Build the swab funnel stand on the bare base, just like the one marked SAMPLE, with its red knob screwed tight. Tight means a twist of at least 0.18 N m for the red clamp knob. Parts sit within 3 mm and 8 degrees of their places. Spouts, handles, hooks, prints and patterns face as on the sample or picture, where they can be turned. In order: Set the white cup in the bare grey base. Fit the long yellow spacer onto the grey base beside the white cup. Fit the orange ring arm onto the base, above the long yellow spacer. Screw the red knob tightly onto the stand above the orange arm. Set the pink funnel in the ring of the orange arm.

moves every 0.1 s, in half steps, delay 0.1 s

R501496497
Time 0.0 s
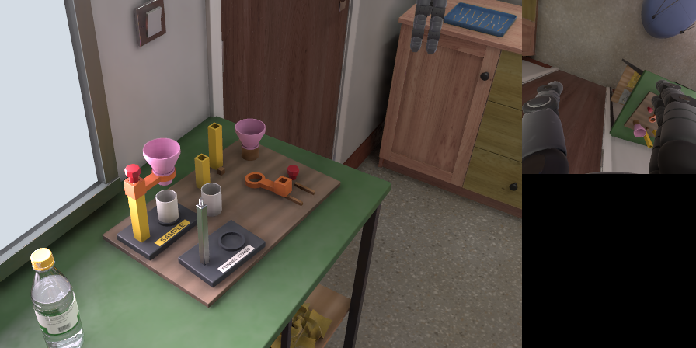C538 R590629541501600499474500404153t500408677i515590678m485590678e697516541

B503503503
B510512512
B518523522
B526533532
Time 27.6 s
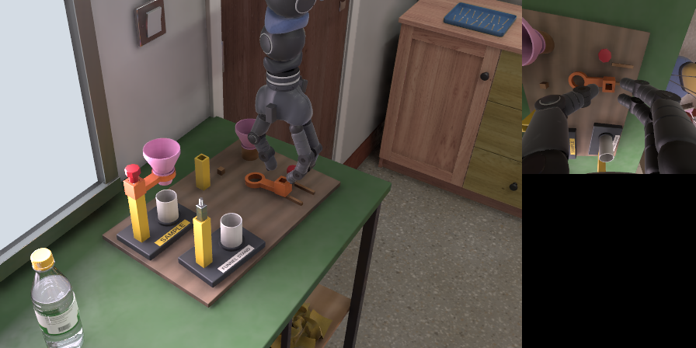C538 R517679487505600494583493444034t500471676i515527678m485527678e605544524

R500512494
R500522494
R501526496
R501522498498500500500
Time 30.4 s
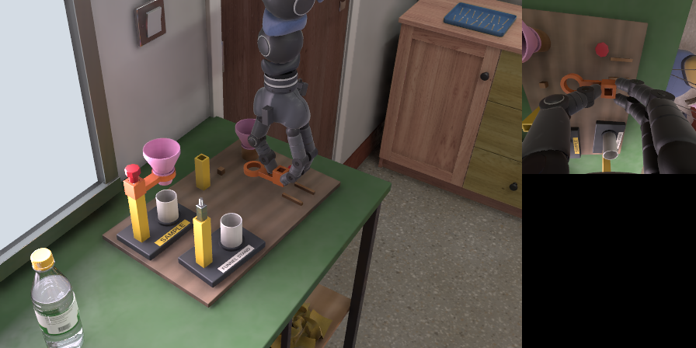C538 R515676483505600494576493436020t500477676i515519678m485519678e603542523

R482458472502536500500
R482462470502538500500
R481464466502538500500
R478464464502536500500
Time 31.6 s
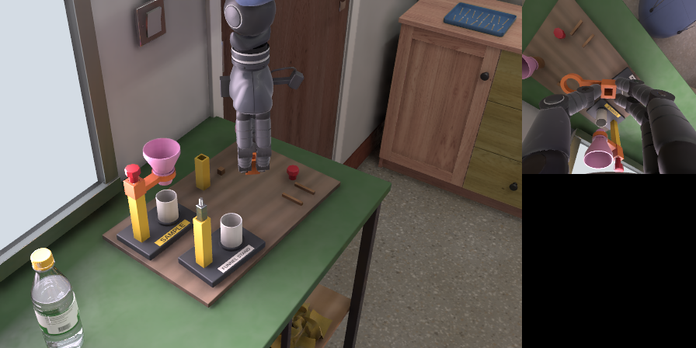C538 R499654461502600498498498400020t500477676i515519678m485519678e586526511

R477474460500538500500
R475474461500538500500
R475476459500536502500
R475476459500536502500
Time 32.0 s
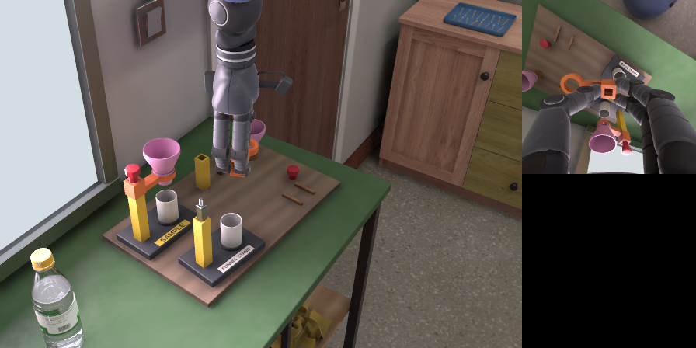C538 R494650453501600498473499404020t500477676i515519678m485519678e580521506

R475478459500536502500
R475480459500536502500
R475480459500536502500
R473482458500534500500
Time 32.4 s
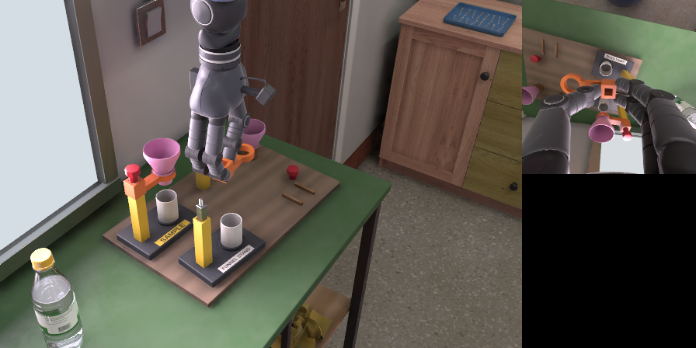C538 R487645444500600499444499417020t500477676i515519678m485519678e572517500

R472488454500528500500
R472496456500520502500
R482504472500510502500
R495512489
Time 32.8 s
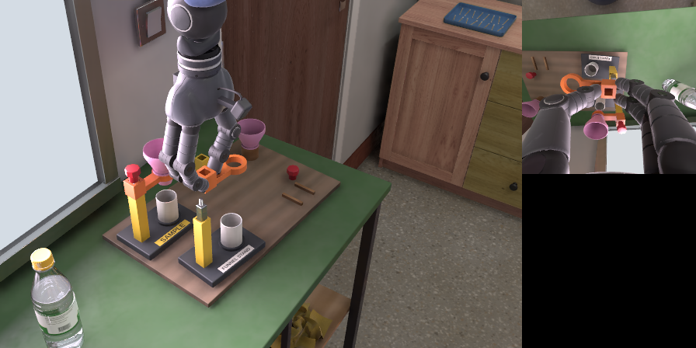C538 R481645436500600500432500427020t500477676i515519678m485519678e564515494

R501508498
hold
hold
hold
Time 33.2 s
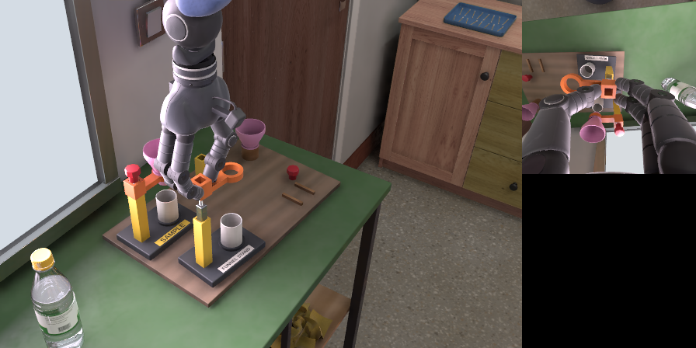C538 R481647435500600500432500427020t500477676i515519678m485519678e564515494

hold
R501506496
R501514496
R503516497
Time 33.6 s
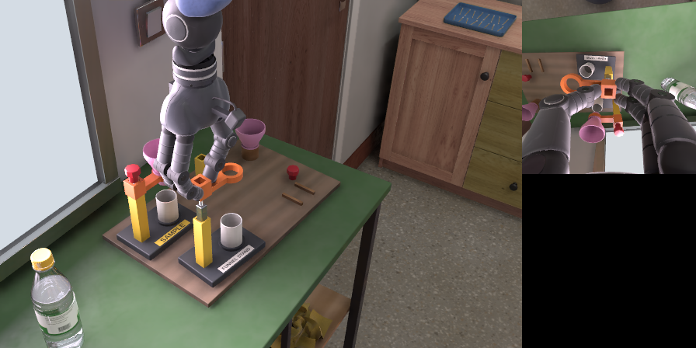C538 R481648435500600500432500427020t500477676i515519678m485519678e562516494

R503516497
R503514497
R501510498
R501508498
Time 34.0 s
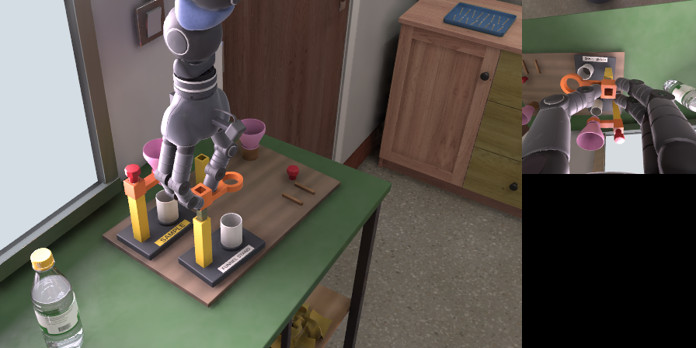C538 R481652435500600500432500427020t500477676i515519678m485519678e561518494

R502508500
hold
R503500497
hold
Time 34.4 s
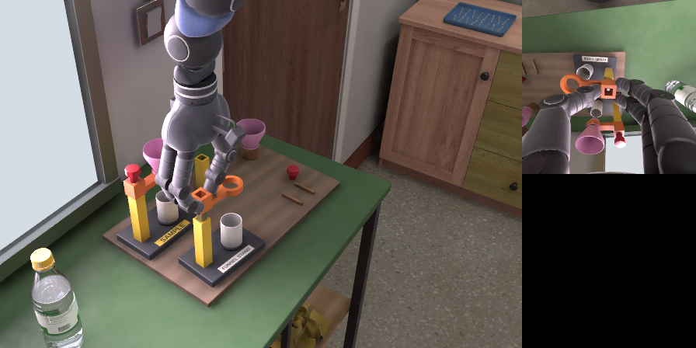C538 R481654435500600500432500427020t500477676i515519678m485519678e560518494

hold
R501504498
R501512498e490520509
R501516498e490522511
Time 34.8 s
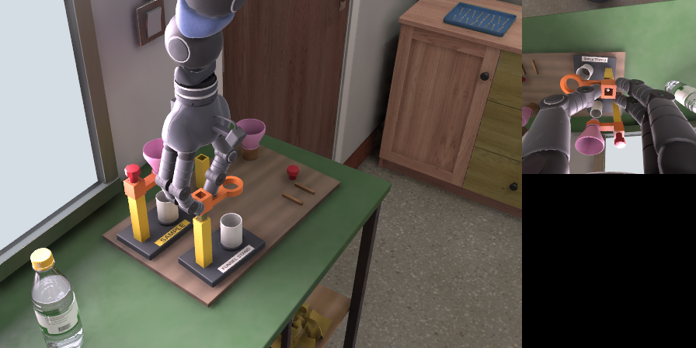C538 R481655435500600500432500427020t500477676i515519678m485519678e560520495

R501518498e491516506
R503514497
R503508497t500514495i500489496m500489496
R501502498t500505499i500496499m500496499
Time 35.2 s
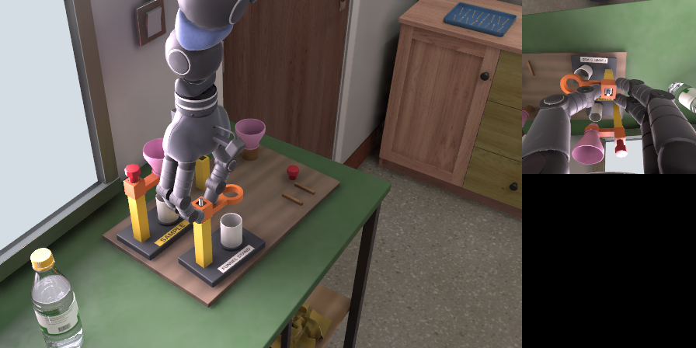C538 R481659435500600500432500427020t500477676i515520678m485519678e558521495

R501500498t500499500i500501500m500501500
Rt500498500i500502500m500502500
Rt500497500i500503500m500503500
Rt500496500i500504500m500504500
